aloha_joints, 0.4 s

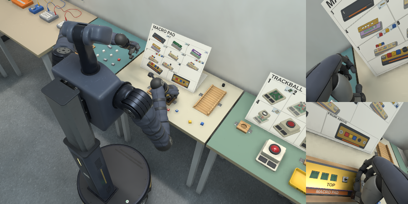R joints 9 19 -34 122 -11 -99 56, 447 -155 19, 0 0 -100, 92 -39 0, 4, tips 16 33 106, 18 60 108, 6 45 63, -10 42 56, -22 42 51. L joints 71 50 -84 116 39 -79 79, 537 189 113, 1 0 -100, -99 -15 -1, 17, tips 17 -24 106, 17 -70 108, 6 -43 74, -10 -40 66, -21 -39 59. Torso joints 698. Base. Camera -413 -671 1236, 50 37 -78, 59 -80 -1
[1.242, 0.867, -1.472, 2.026, 0.675, -1.372, 1.381, 0.18, 0.017, -0.024, 0.106, 0.017, -0.070, 0.108, 0.006, -0.043, 0.074, -0.010, -0.040, 0.066, -0.021, -0.039, 0.059, 0.153, 0.323, -0.588, 2.135, -0.191, -1.728, 0.972, 0.04, 0.016, 0.033, 0.106, 0.018, 0.060, 0.108, 0.006, 0.045, 0.063, -0.010, 0.042, 0.056, -0.022, 0.042, 0.051, 0.698, 0.000, 0.000, 0.000]

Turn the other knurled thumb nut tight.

[1.242, 0.867, -1.472, 2.025, 0.676, -1.372, 1.381, 0.18, 0.018, -0.024, 0.106, 0.017, -0.070, 0.108, 0.006, -0.043, 0.074, -0.010, -0.040, 0.066, -0.021, -0.039, 0.059, 0.149, 0.388, -0.577, 2.156, -0.083, -1.639, 0.875, 0.05, 0.016, 0.032, 0.106, 0.018, 0.061, 0.108, 0.006, 0.045, 0.063, -0.011, 0.043, 0.056, -0.021, 0.041, 0.051, 0.698, 0.000, 0.000, 0.000]
